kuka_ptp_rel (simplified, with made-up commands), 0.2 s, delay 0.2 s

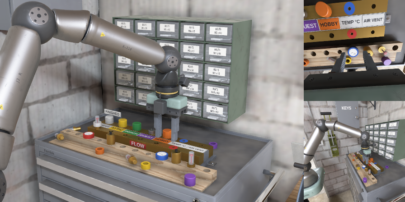R joints -20 34 -50 92 28 67 -35, 559 -131 88, 1 1 -100, -2 -100 -1, 44. Torso joints 537. Camera -329 -656 493, 81 52 -28, 54 -84 0

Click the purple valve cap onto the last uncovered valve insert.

PTP_REL {A1 4.27, A2 -1.06, A3 -0.09, A4 1.33, A5 -0.67, A6 -0.56, A7 -4.61}
